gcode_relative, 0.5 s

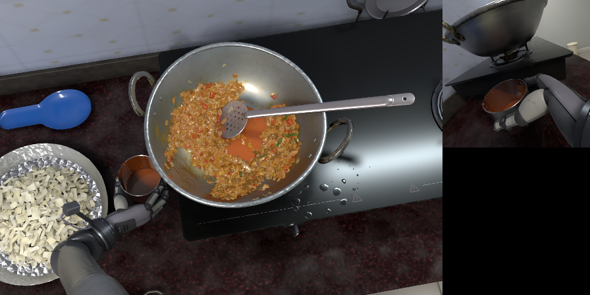R 551 -417 89, 48 -79 -38, -86 -52 0, 79, tips 12 -7 104, 17 87 105, 3 82 105, -11 81 102. Camera 255 -291 1000, 21 -29 -93, -82 -58 -1

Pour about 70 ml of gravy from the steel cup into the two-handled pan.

G91 G1 X-2.2 Y-6.7 Z-25.1 A0.0 B0.0 C0.0 S63.9
